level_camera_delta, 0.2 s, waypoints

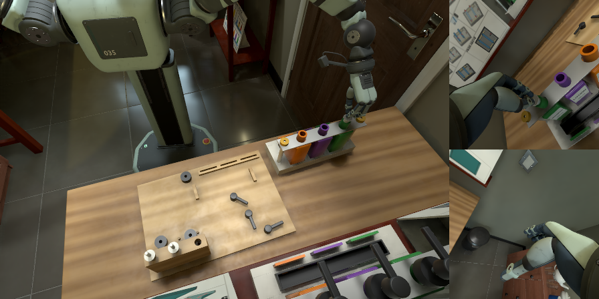R -628 297 292, 1 100 -1, -22 0 -98, 81, tips 13 -10 103, 18 89 104, 3 90 105, -11 90 102. L 336 563 474, 0 100 -3, -31 2 95, 0, tips 13 -33 105, 20 -45 106, 5 -46 106, -8 -35 50. Base. Camera 1536, -3 84 54, 100 3 0

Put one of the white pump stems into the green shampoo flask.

R500500500 L500511500500500500501t500496499i500501499m500502499r500500500 B500500500
